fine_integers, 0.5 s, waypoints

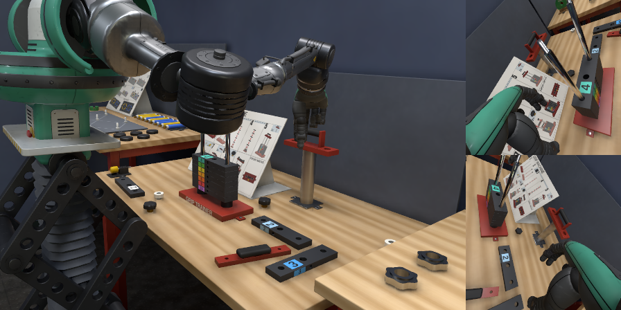R 435 -306 288, -1 -1 -100, 71 70 -2, 65, tips 15 7 124, 23 87 126, 6 87 126, -10 40 66, -21 39 60. L 462 223 250, 0 0 -100, -72 70 0, 65, tips 15 -7 125, 24 -87 125, 7 -86 126, -10 -40 66, -21 -39 60. Base. Camera -227 -940 483, 57 78 -25, 81 -59 2
43462,-30608,28754,-12075,-28947,287,6521,1492,670,12426,2340,8678,12572,587,8704,12576,-991,3987,6570,-2107,3903,5988,46151,22319,25012,12186,-28896,46,6473,1524,-676,12454,2421,-8672,12525,668,-8627,12552,-974,-4016,6627,-2108,-3879,5994,0,0,0

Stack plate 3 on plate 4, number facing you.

41190,-36591,12205,-3184,-31148,170,6527,1523,666,12420,2340,8707,12574,587,8691,12574,-1010,4041,6534,-2073,3908,5996,46185,22279,25010,12187,-28897,29,6484,1548,-637,12449,2422,-8659,12525,669,-8611,12549,-984,-4012,6561,-2082,-3872,5997,0,-1,-2
